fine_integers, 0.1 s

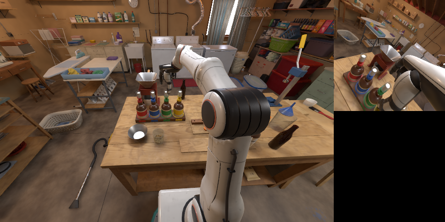R 737 129 352, 7 8 -99, 92 38 10, 68, tips 22 6 177, 22 127 178, 9 62 105, -14 57 94, -30 55 85. Base. Camera 26 152 747, 75 -4 -66, -5 -100 0
73667,12950,35199,17370,25928,1686,6751,2172,569,17656,2158,12730,17828,888,6171,10539,-1400,5701,9432,-2993,5536,8474,0,0,0

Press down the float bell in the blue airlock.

73202,16464,35420,19434,24567,1935,6753,2167,555,17654,2178,12713,17801,888,6168,10479,-1408,5710,9470,-2952,5537,8470,-3,-2,0
